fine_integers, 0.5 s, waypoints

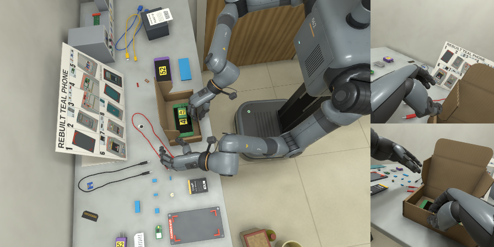R 543 158 904, 8 43 -90, 98 12 14, 0, tips 17 41 123, 24 55 124, 6 54 125, -13 53 121. L 656 293 985, 47 -72 -51, -85 -53 -2, 48, tips 17 -14 124, 26 -78 125, 6 -79 125, -15 -79 121. Base. Camera 584 503 1792, 2 -34 -94, -100 6 -4
54342,15791,90431,-18569,-21705,-5724,0,1694,4135,12263,2424,5522,12411,560,5393,12458,-1315,5338,12059,65605,29316,98457,20885,-11667,12002,4771,1669,-1450,12384,2640,-7836,12497,560,-7905,12463,-1548,-7926,12079,0,0,0

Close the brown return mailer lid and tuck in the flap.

54342,15791,90231,-18612,-21668,-5637,0,1703,3970,12291,2426,5701,12427,560,5565,12466,-1315,5498,12063,63580,28930,96957,21907,-12264,10823,4762,1706,-1537,12348,2684,-7848,12500,560,-7910,12459,-1587,-7953,12082,0,0,5
